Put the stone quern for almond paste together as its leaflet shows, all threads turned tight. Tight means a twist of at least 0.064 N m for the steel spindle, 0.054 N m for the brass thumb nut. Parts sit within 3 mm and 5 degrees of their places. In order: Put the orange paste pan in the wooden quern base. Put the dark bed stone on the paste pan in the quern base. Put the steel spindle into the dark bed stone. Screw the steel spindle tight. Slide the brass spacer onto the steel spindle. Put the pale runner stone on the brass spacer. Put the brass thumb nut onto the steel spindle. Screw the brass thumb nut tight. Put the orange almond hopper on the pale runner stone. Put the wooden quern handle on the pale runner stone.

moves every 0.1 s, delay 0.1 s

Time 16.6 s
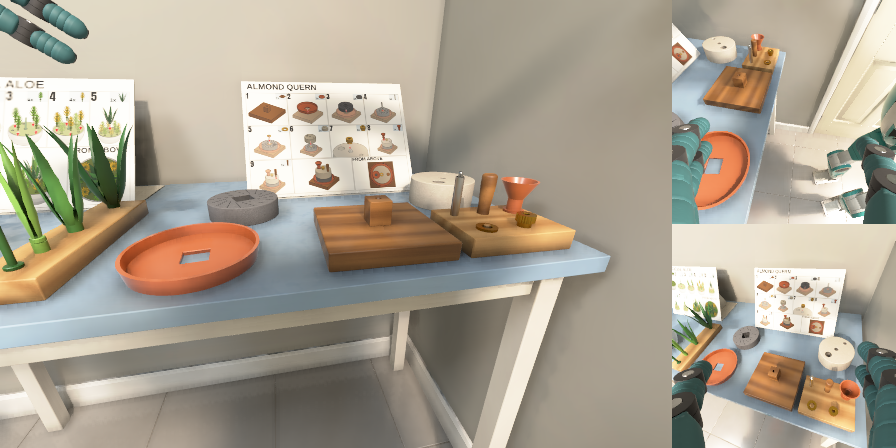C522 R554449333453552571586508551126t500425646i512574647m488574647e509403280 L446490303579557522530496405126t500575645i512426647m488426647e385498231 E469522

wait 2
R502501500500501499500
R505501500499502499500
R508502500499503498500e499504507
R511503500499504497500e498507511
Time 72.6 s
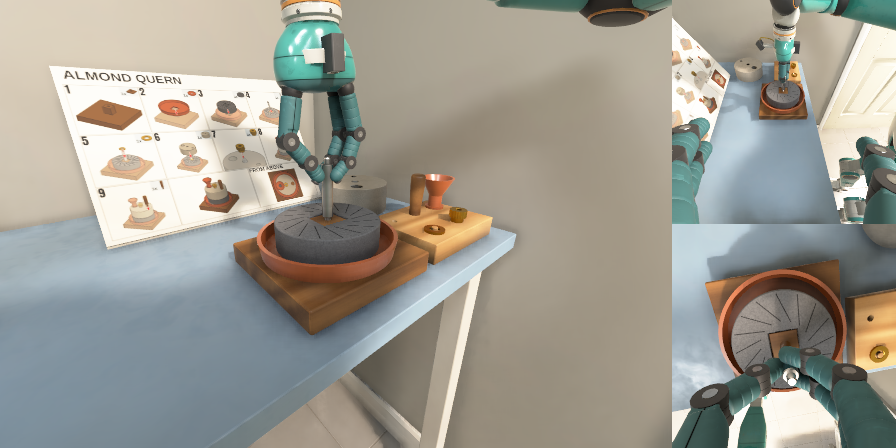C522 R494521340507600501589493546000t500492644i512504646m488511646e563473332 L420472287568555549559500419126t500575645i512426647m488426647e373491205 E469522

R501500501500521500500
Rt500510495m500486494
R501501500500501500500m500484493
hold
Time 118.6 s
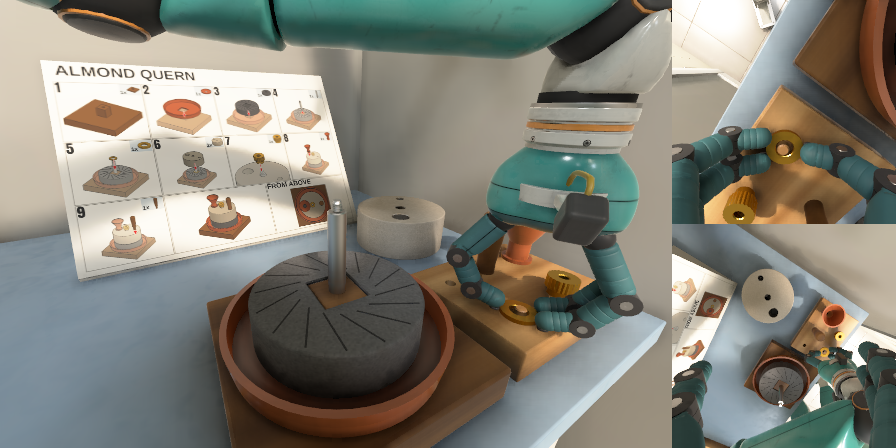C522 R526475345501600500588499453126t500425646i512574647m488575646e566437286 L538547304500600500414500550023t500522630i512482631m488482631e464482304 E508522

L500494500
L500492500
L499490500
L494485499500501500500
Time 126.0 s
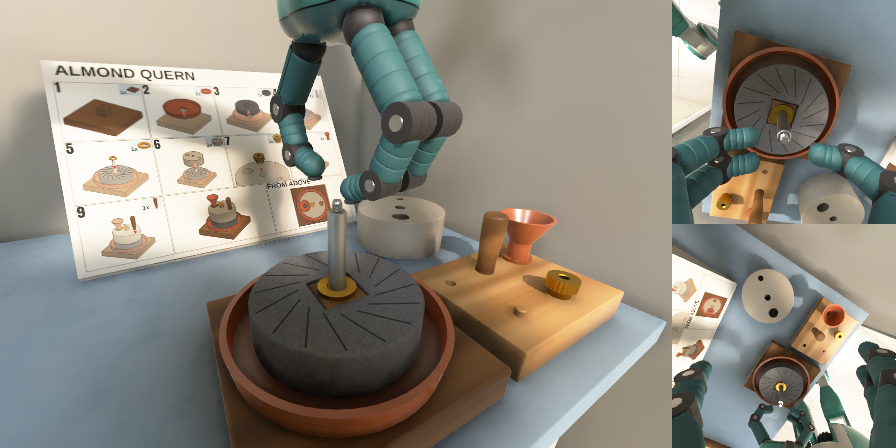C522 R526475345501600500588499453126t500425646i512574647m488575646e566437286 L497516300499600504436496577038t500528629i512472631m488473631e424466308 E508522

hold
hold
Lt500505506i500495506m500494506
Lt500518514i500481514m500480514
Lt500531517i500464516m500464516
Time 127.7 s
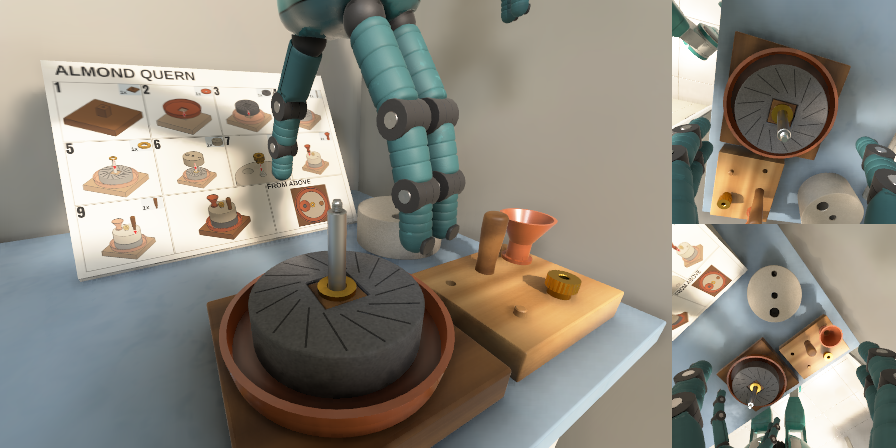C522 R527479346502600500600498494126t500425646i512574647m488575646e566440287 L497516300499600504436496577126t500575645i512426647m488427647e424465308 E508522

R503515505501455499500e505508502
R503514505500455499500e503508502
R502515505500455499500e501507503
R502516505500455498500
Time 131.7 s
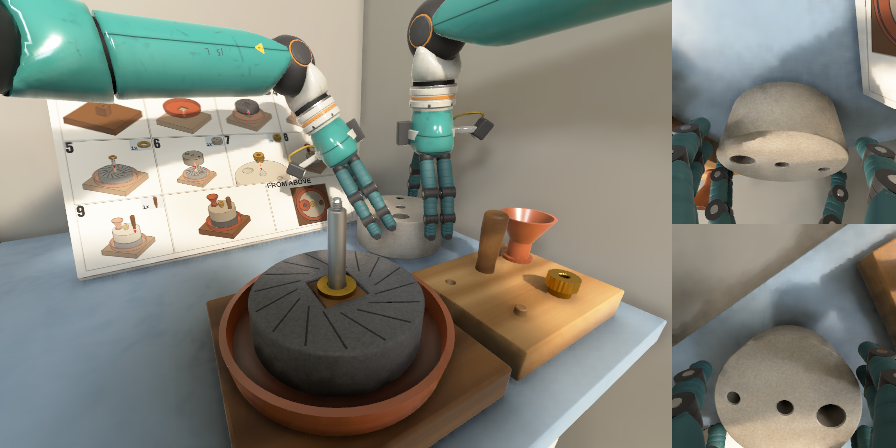C522 R533541361508599508500509400126t500425646i512574647m488575646e565474292 L512542361553585500500500600126t500575645i512426647m488427647e430491307 E508522

R498507500 L502507500
Rm500499500 L501502500
hold
Rt500504500i500496500 Lt500495500i500504500m500504500
Rt500505500i500495500 Li500505500m500505500
Lt500495500m500505500
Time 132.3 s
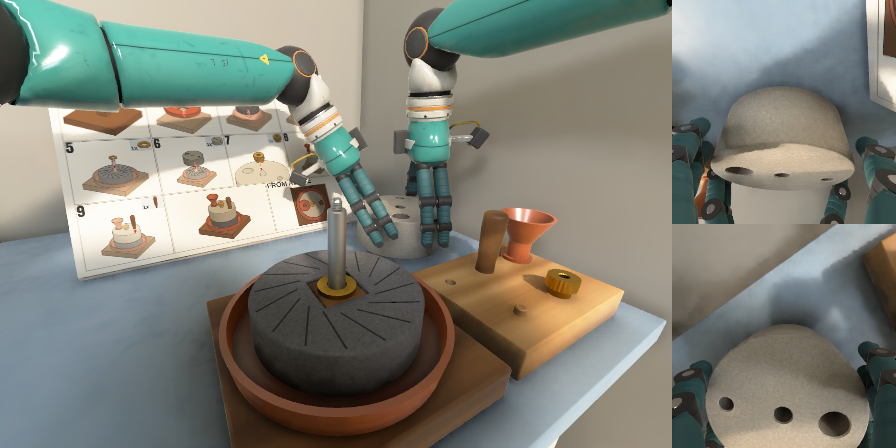C522 R533544361508599508500509400126t500425646i512574647m488575646e564476292 L513545361553585500500500600126t500575645i512426647m488427647e431492306 E508522

Rt500499500i500496500 Lt500496500i500504500m500502500
Ri500496500 Lt500496500i500504500m500499500
Ri500496500 Li500504500
Ri500496500 Lt500502500i500504499
Ri500496500 Li500504499
Li500504499
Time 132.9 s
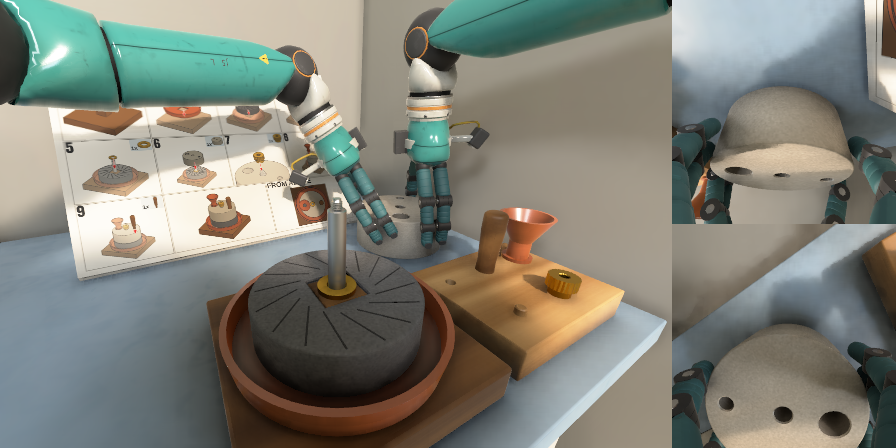C522 R533543361508599508500509400126t500427646i512565647m488575646e564476292 L513545361553585500500500600118t500567645i512436647m488429646e431492306 E508522

Ri500497500 Li500505500m500501500
Ri500497500 Li500506500
Ri500497500 Lt500499500i500502500
Ri500497500 Lt500486503i500510502m500510503
Ri500496500 Lt500473504i500519502m500520505
Lt500464502i500528501m500528505
Rt500501500i500501500m500498501
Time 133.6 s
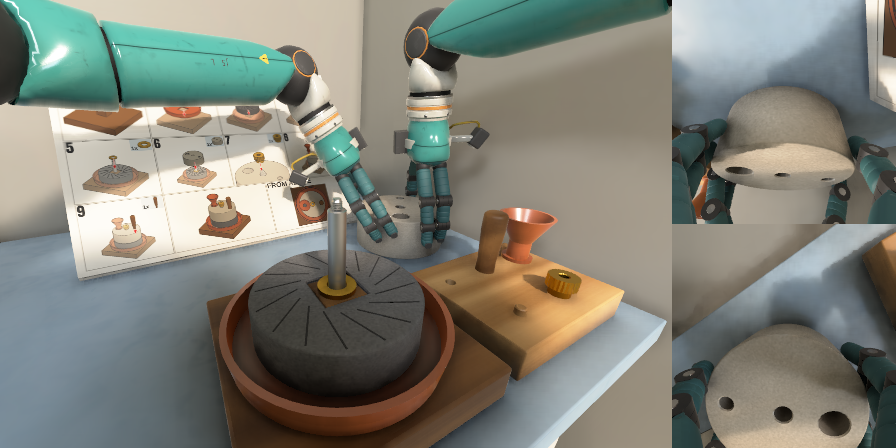C522 R533543361508599509500509400123t500427646i512558647m488575646e565476292 L513545361553585500500500600112t500566646i512442647m488432647e431492306 E508522

Rt500514504i500492501m500488504 Li500528499m500528503
Rt500527505i500482501m500478506 Lt500466500
Rt500536504i500473500m500471506
Li500527500
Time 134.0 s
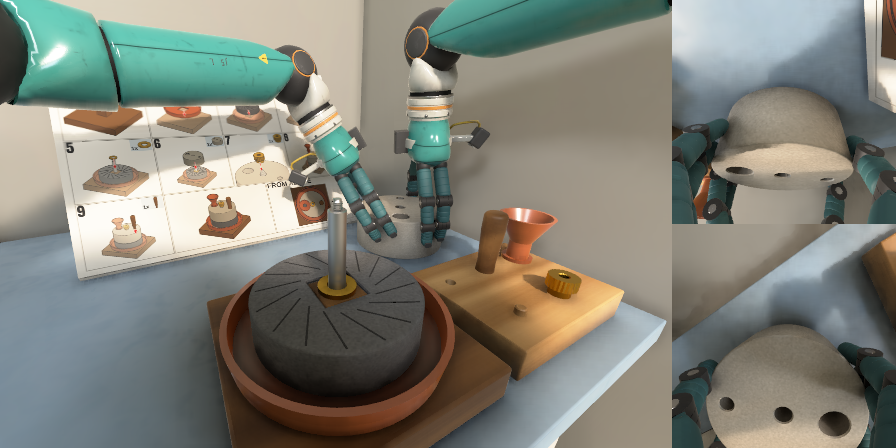C522 R533543361508599509499509400114t500432647i512555647m488571647e565476292 L513545361553585500500500600110t500565646i512444647m488433647e431492306 E508522

Rt500532502i500474499m500472505
Rm500473504 L502500500500500500500
Rm500473504
R494501499
R491501499 L504500501
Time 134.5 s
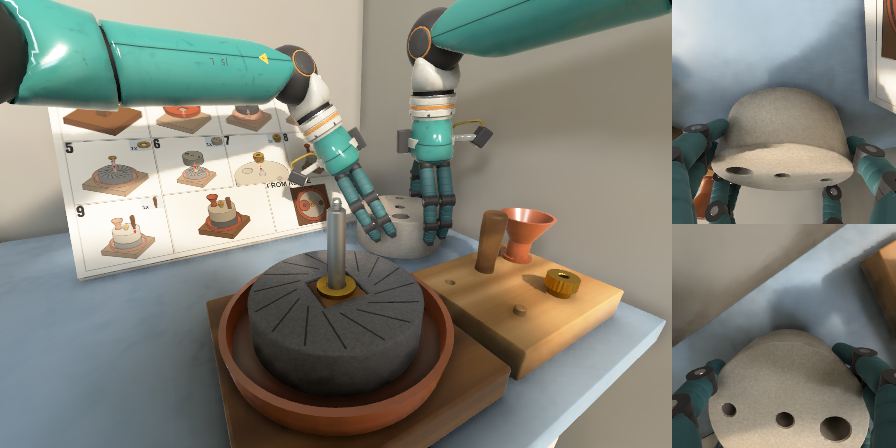C522 R534543362509599508499508400104t500438647i512551648m488567647e565475292 L512545361553585500500500600109t500564646i512444647m488433647e431492306 E508522

R489500499 L506500501
R488497499 L507497500
R487494499 L508493500
R487489499t500530502i500479499m500475504 L508489500
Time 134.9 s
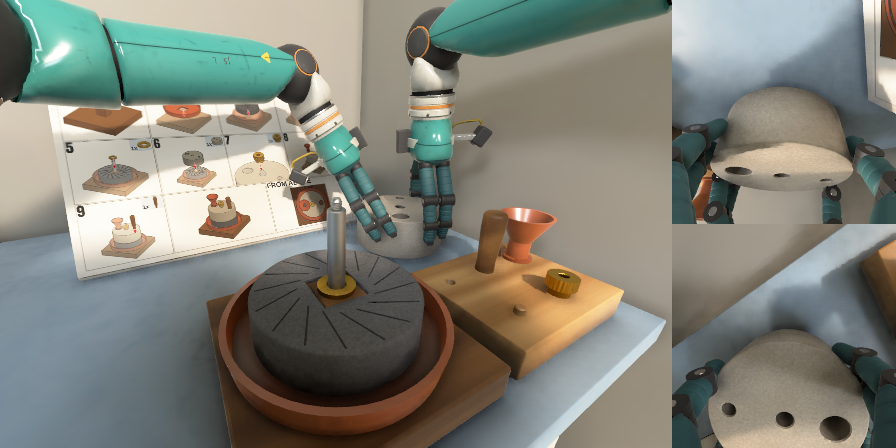C522 R534543361509599508499508400105t500437647i512551648m488567647e564475292 L513544361552586500500500600110t500564646i512443647m488432647e431492306 E508522

R488485499 L508484499
R489483498 L509481498
R489484498501499501500 L510481497
R489489498 L510486498
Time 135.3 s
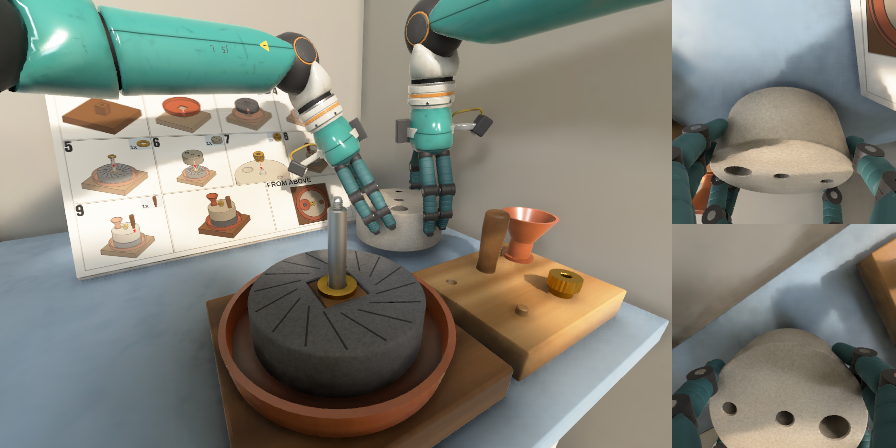C522 R534539361510599508499508400104t500438647i512551648m488567647e564474292 L512541361551586500500500600110t500564646i512443647m488432647e431490307 E508522

hold
hold
hold
R488486493501501502500 L508483494500501498500
R486478488501503502500 L506474490500503498500
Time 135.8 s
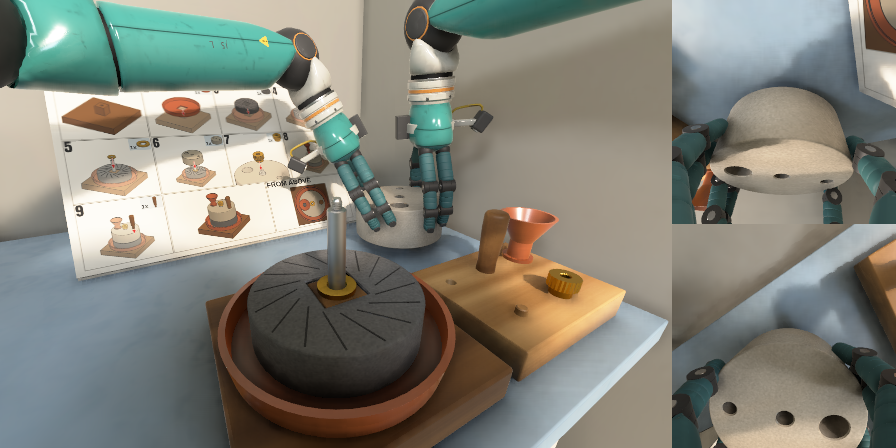C522 R534538362510599508499508400104t500438647i512551648m488567647e564473292 L512541361551586500500500600110t500564646i512443647m488432647e431489307 E508522

R483470481501505502500e511480498 L504467484500506498500
R481469475501508502500 L502466479500509498500
R480469471501510502500 L501466475500510498500
R479471469501510502500 L500468473499511498500
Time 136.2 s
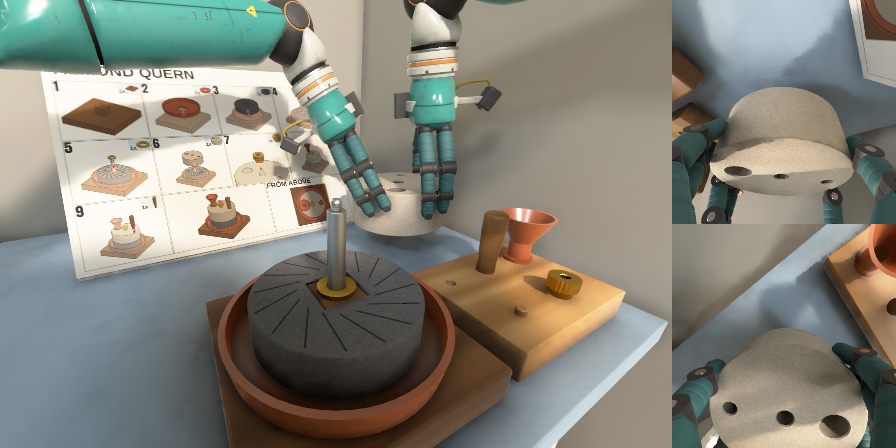C522 R531530355510599507490508401104t500438647i512551648m488567647e570467291 L510532356550586496509500600110t500564646i512443647m488432647e426486307 E508522

R478472468501511502500 L500469472499512498500
R478472468501511502500 L500469471500512498500
R478473468502511502500 L500470470499512498500
R478474468502512502500e503483497 L500471470499512498500
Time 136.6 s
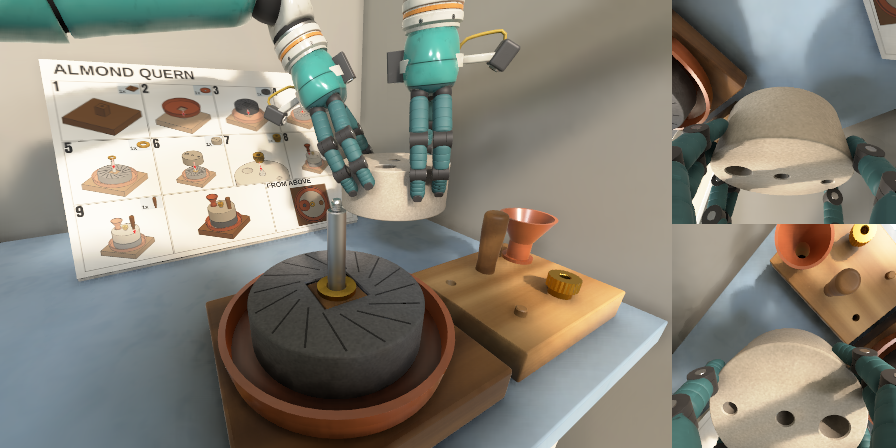C522 R526521342511599506474508404104t500438647i512551648m488567647e576462289 L506522346548587488525500597110t500564646i512443647m488432647e420482306 E508522

R478474468501512502500e499482498 L500472469499513498500
R478474469502512502500e498483498 L500471469499513498500
R478474470502512502500 L499471468499513498500
R478475470502512502500 L499472467499513498500
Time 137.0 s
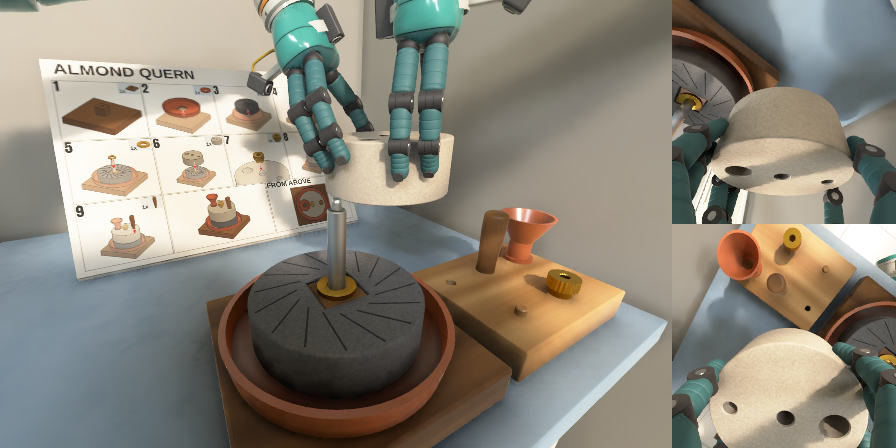C522 R520512328511599505458509410104t500438647i512551648m488567647e578456288 L501513336545587480541500591110t500565646i512443647m488432647e415479306 E508522

R478475470502512502500 L499472467498513499500
R478475470502512502500 L500473467498513499500
R477479470502513501500 L499477466498514498500
R476485468502514501500 L498482464498515498500
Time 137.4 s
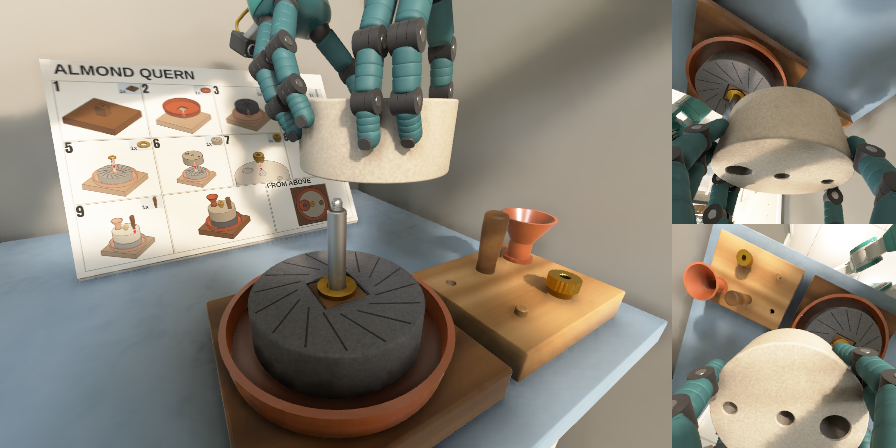C522 R514504314510599504443509419104t500438647i512551648m488568647e578451287 L497505325540587472557500582110t500565646i512443647m488432647e411475305 E508522

R475490468502514502500e485487501 L497488462498515499500
R476494469502514501500e484487501 L497492462498515499500
R479499476502512501500 L499497467498512499500
R483501485502509501500 L501499474498509499500
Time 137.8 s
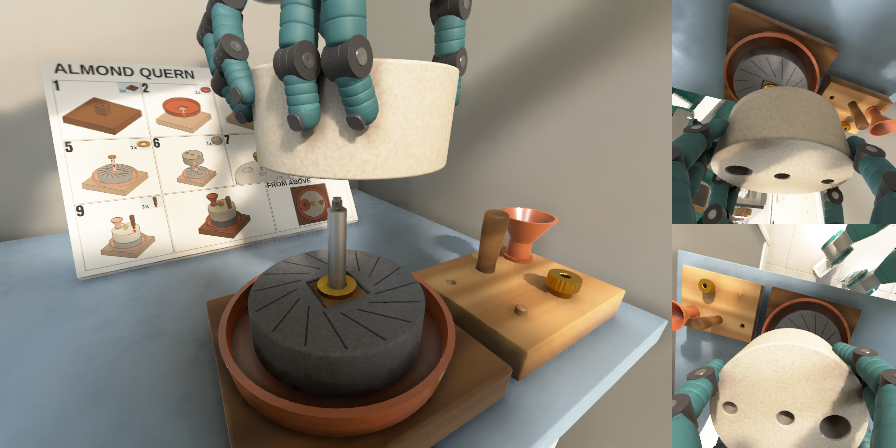C522 R506501299510599502427509432104t500438647i512551648m488568647e574446287 L492502312533588465572500569110t500565646i512443647m488432647e408475304 E508522

R488501495 L504499483
hold
L507494491
hold
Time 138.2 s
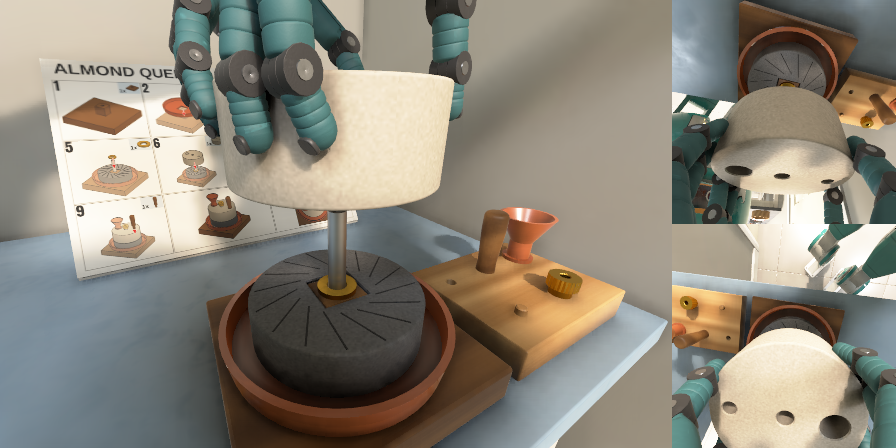C522 R503503293510599501422509438104t500438647i512551648m488567647e571447288 L490503308530588463577500564110t500565646i512443647m488432647e407476303 E508522

hold
R494498506 L508496492498502499500
R495501507502502500500 L509499493
R495503507 L509501493497502498500
R495502507 L508501493
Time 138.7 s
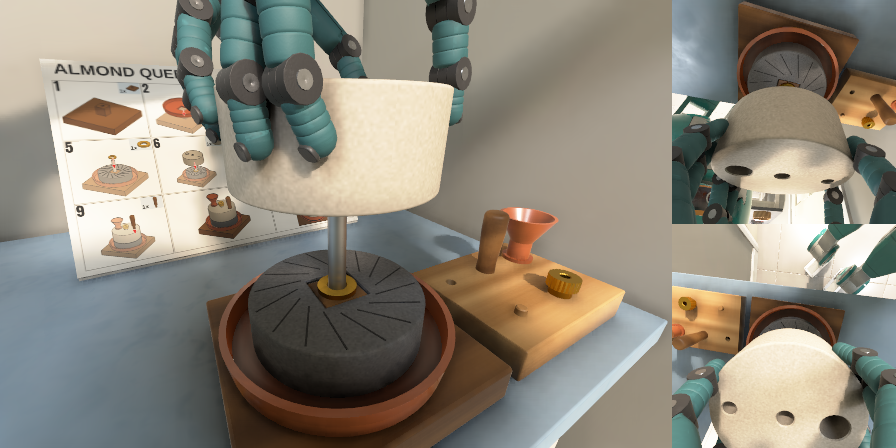C522 R503504293510599501422509438104t500438647i512551648m488568647e571447288 L490504308530588463578500563110t500565646i512443647m488432647e407477304 E508522

R495502506 L508501492
R495501506 L508499491
L508497491
hold
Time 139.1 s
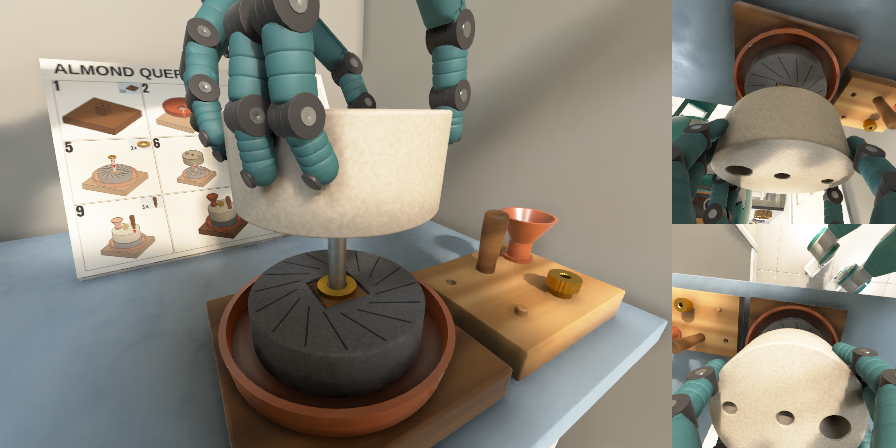C522 R504507293510599501421509439104t500438647i512551648m488568647e572449289 L491507308530587462578500562110t500565646i512443647m488432647e407479303 E508522

hold
R494497507 L507495492
R494499507 L507497492
R494500507 L508499492498501498500
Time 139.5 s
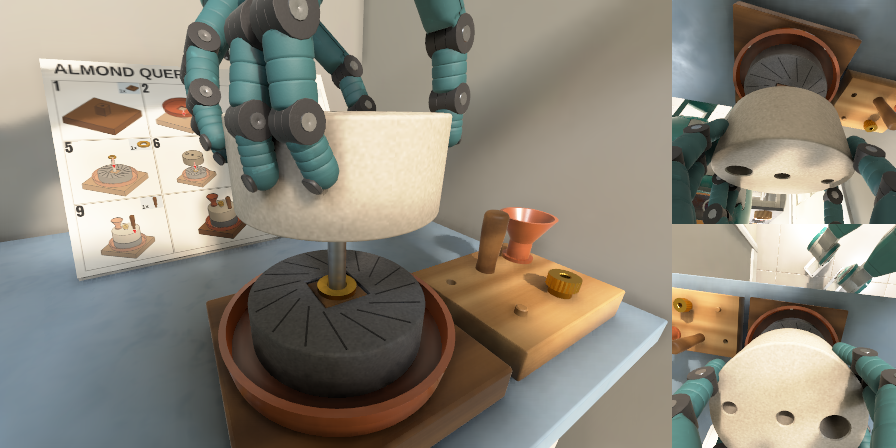C522 R504507294510599501422509439104t500438647i512551648m488568647e572449289 L491508308530587462578500562110t500565646i512443647m488432647e407479303 E508522

R495501506 L508500492
R494503506 L508501491
R494504506 L507503491
R494507506 L507505492
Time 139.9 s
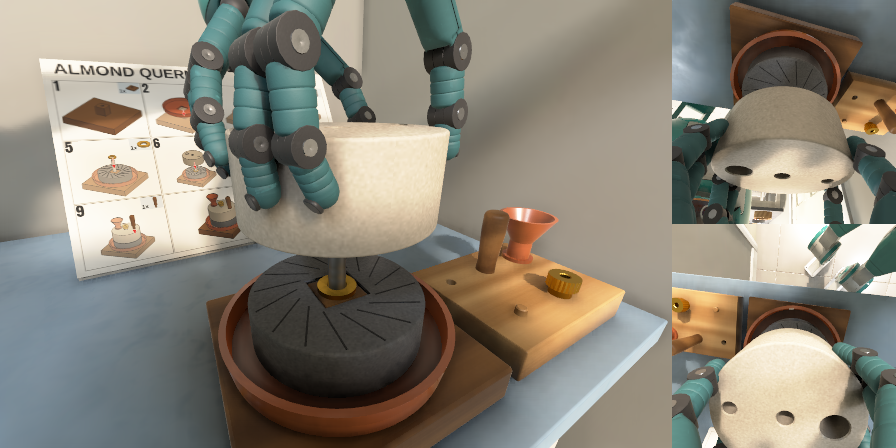C522 R504510294511599501421509439104t500438647i512551648m488567647e572451289 L491510308531587462578500562110t500565646i512443647m488432647e407480303 E508522

R494509506 L508507492
R494510506 L508509492
R494510506 L508509492
R494510506 L507508492
